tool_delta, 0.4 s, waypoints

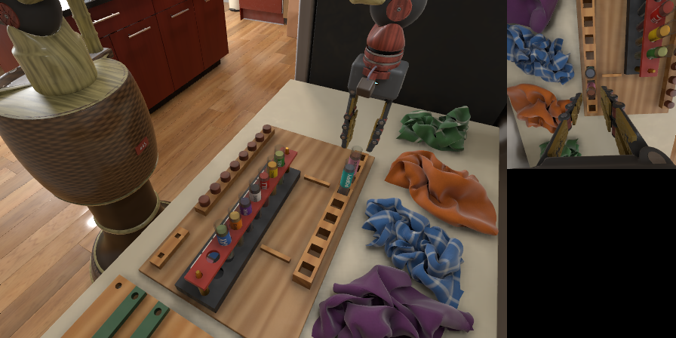R 219 428 519, -1 100 0, -87 0 50, 39. Camera 595, -3 70 71, 100 4 0

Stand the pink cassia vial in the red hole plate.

R502498538500499500500
